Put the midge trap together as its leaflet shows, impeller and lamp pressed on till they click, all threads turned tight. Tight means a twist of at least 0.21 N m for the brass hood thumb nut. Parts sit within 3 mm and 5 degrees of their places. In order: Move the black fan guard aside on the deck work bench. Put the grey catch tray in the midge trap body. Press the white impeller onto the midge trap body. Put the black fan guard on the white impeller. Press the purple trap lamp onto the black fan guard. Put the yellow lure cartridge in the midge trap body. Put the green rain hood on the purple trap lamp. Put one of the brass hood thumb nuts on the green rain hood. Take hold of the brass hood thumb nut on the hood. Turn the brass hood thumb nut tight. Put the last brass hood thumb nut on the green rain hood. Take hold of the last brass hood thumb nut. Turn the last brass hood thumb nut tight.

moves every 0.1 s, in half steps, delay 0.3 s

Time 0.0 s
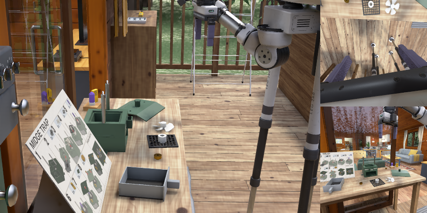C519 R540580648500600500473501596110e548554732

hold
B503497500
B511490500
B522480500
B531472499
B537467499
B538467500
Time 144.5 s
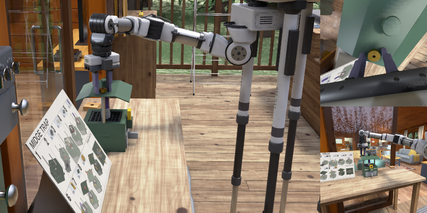C519 R453620620500600499565500576037e492578700

R500500500500390500463
R500500500500434500500
R500500500500488500500
R500500500500548500500
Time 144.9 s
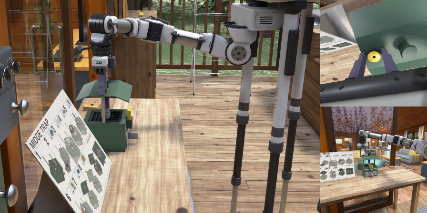C519 R453620620501600499482501598037e492580700

R500500500500594500500
R499500498500616500500
R499500498500620500500
R499500498500620500500e500496500
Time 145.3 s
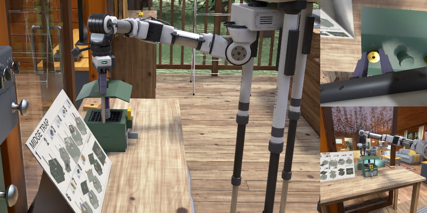C519 R453620620501600499489501599025e492579700

R499500498500620500500
R499500498499618498500
R499500496499618498500
R499500496500620500500
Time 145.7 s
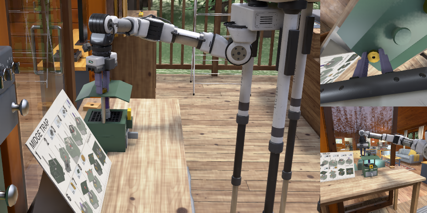C519 R453620621500600499578501562025e492578701

R499500496500620500500
R499500496500620500500
R499500496500620500500
R497500497498618501500
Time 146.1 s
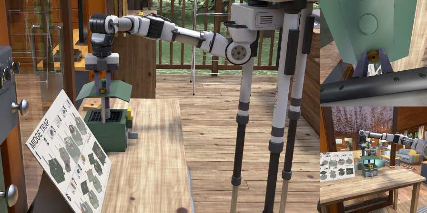C519 R453620621500600500599500489025e493575701

R497500497498618501500
R497500497498620501500
R497500497500620500500
R497500497500620500500
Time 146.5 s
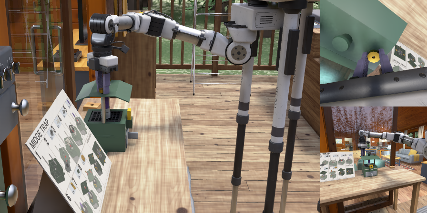C519 R453620621500600500554501416025e494572700

R497500497500620500500
R497500497500618500500e505488496
R498502499500618500500
R498502499500620500500
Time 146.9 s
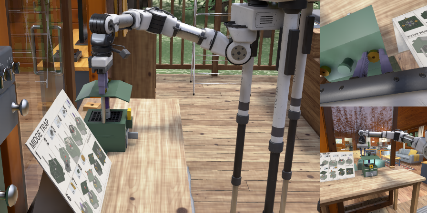C519 R453620620500600501467501406025e495568700

R498502499500612500500
R498502499500570500500
hold
hold
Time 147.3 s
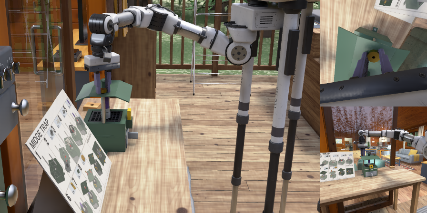C519 R453620620500600501406501466025e496565699

R499500498500500500500
hold
hold
R499500498500496500512
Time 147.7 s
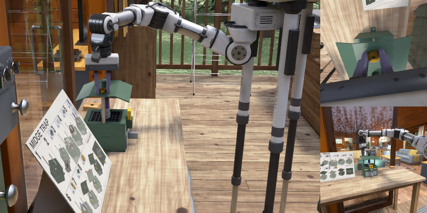C519 R453620620500600501401501486025e496564699

R499500498500486500500
R499500498500446500500
R498500501500404500500
R498502501500384500500
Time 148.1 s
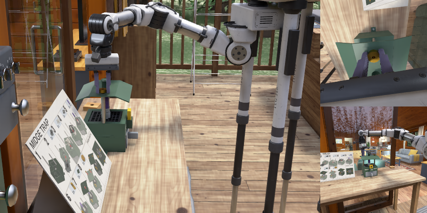C519 R453620620500600501401501483026e496564699

R500500500500380500500
R500500500501380502500
R501500502501382502500
R500500500500382500500
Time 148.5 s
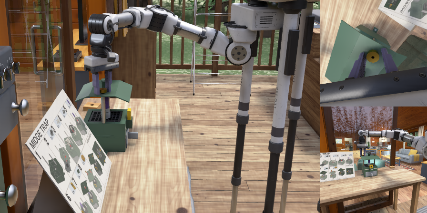C519 R453620620500600501444501417037e495568699

R498500501500382500500
R500500500500380500500
R500500500500380500500
R500500500500382500500
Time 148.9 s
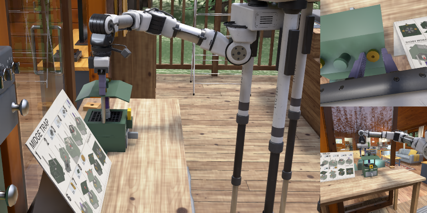C519 R453620620499600500529500404037e494571700

R500500500500382500500
R500500500500380500500
R500500500500380500500
R500502500500382500500
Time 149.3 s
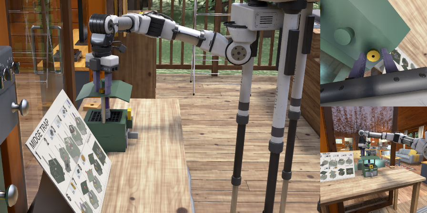C519 R453620620500600500593500463037e493574700

R500500500500382500500
R500500500500380500500
R500500500500380500500
R500500500500382500500
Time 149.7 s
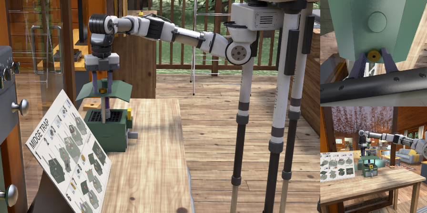C519 R453620620500600500580500559037e493577700

R500500500500382500500
R500500500500380500500
R500500500500388500463
R500500500500434500500
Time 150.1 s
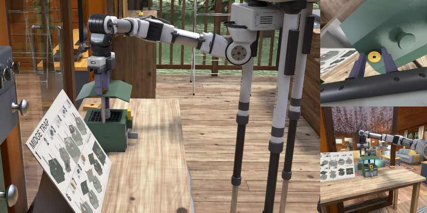C519 R453620620501600500515500599037e492579700

R502500499500488500500
R502500499500548500500e506476507
R501500498500596500500
R499500498500616500500
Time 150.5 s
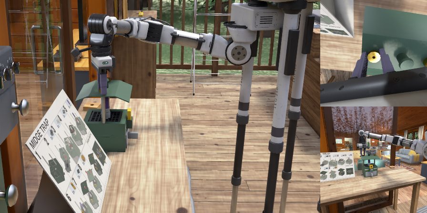C519 R453620620501600500466500594026e492580699

R499500498500618500500
R499500498500620500500
R499500498500620500500
R501500496500620500500
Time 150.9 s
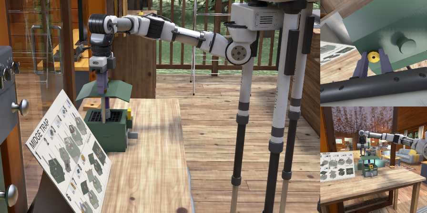C519 R453620620501600500543500590025e493575700

R499500496500620500500
R499500496500620500500
R499500496498620501500e500498500
R499500496498618501500
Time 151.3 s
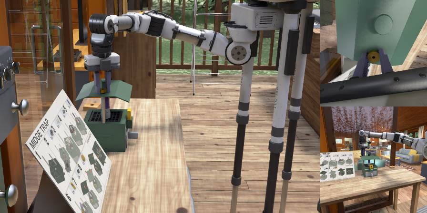C519 R453620621500600500597500522025e494572701

R499500496498618501500
R498502494498620501500
R498502494498620501500
R497502497498620501500
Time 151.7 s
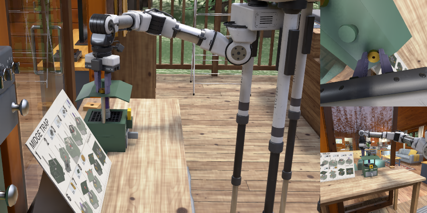C519 R453620621500600500579500438025e494570701

R497502497500616500500
R500502500500454500500
R500502500500408500500
hold
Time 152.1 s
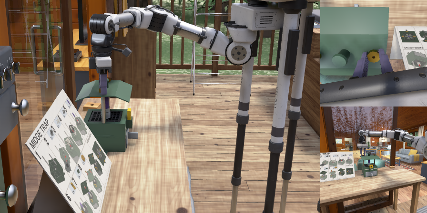C519 R453620621500600501503501400025e496566700

hold
hold
R499502498500508500500
R499502498500518500500
